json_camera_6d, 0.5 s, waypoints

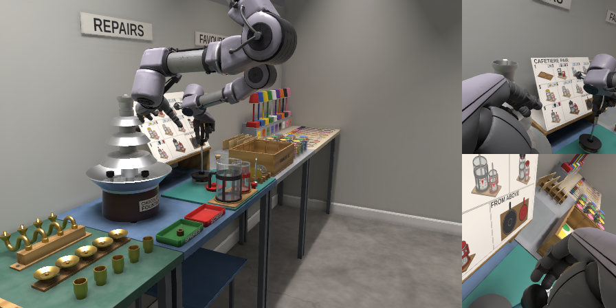R -128 -61 1611, 0 98 22, 32 -20 92, 37, tips 15 21 124, 23 73 125, 5 73 125, -11 40 66, -27 37 59. L -190 -111 1124, 37 52 77, 68 41 -60, 96, tips 15 11 123, 26 -103 125, 5 -104 125, -16 -104 122, -40 -101 104. Base. Camera 513, 1 -97 -23
{"right": {"position": [-0.128, -0.061, 1.611], "rotation": [-0.946, -0.074, 0.315, 0.323, -0.204, 0.924], "gripper": 0.037, "thumb": [0.015, 0.021, 0.124], "index": [0.023, 0.073, 0.125], "middle": [0.005, 0.073, 0.125], "ring": [-0.011, 0.040, 0.066], "little": [-0.027, 0.037, 0.059]}, "left": {"position": [-0.190, -0.111, 1.124], "rotation": [0.630, -0.748, 0.206, 0.683, 0.409, -0.605], "gripper": 0.096, "thumb": [0.015, 0.011, 0.123], "index": [0.026, -0.103, 0.125], "middle": [0.005, -0.104, 0.125], "ring": [-0.016, -0.104, 0.122], "little": [-0.040, -0.101, 0.104]}, "base": [0.000, 0.000, 0.000]}

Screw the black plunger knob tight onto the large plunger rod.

{"right": {"position": [-0.127, -0.062, 1.611], "rotation": [-0.739, 0.144, -0.658, -0.674, -0.171, 0.719], "gripper": 0.037, "thumb": [0.015, 0.020, 0.124], "index": [0.022, 0.073, 0.125], "middle": [0.005, 0.074, 0.125], "ring": [-0.011, 0.040, 0.066], "little": [-0.027, 0.037, 0.060]}, "left": {"position": [-0.190, -0.111, 1.124], "rotation": [0.631, -0.746, 0.213, 0.683, 0.404, -0.608], "gripper": 0.096, "thumb": [0.015, 0.011, 0.124], "index": [0.026, -0.104, 0.125], "middle": [0.005, -0.104, 0.125], "ring": [-0.016, -0.104, 0.122], "little": [-0.039, -0.102, 0.104]}, "base": [0.000, 0.000, 0.000]}
